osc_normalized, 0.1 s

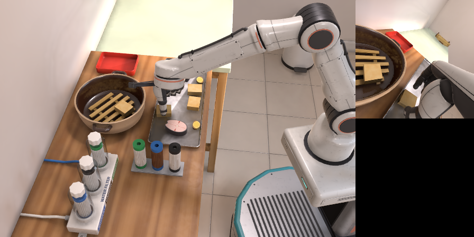R 605 -253 56, 0 -1 -100, -15 -99 1, 35, tips 21 27 177, 21 105 179, 9 62 105, -14 57 94, -30 55 85. Base. Camera 748 704 1048, -14 -65 -74, -98 19 1

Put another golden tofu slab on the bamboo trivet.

[-0.003, 0.001, -0.012, 0.000, 0.000, 0.006, 0.50, 0.000, 0.000, 0.000, 0.000, 0.000, 0.000, 0.000, 0.000, 0.000, 0.000, 0.000, 0.000, 0.000, 0.000, 0.000, 0.000, 0.000, 0.000]
